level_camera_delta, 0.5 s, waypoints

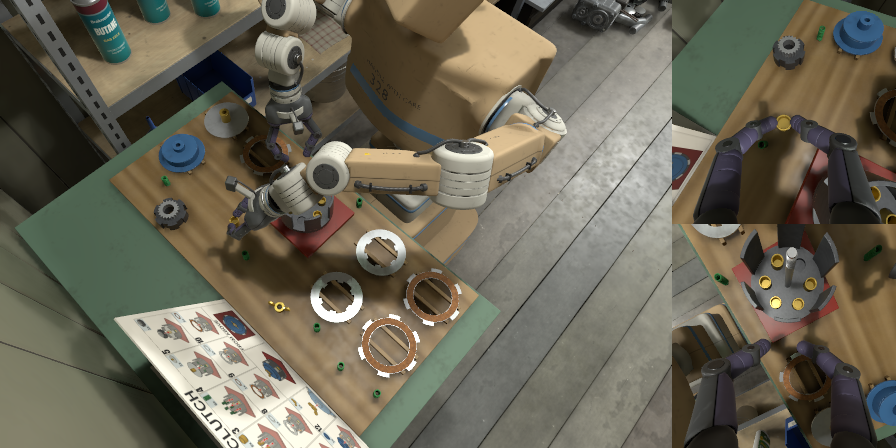R -70 843 578, 7 97 -25, -96 0 -28, 30, tips 0 -24 146, 0 23 146. L -188 862 428, -60 79 14, 25 1 97, 14, tips 0 15 146, 0 -15 146. Base. Camera 970, 2 90 44, 100 -2 0

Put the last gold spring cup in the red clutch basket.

R501500499500500500501t500500500i500500500 L600451506501512500486t500493498i500510496 B500500500
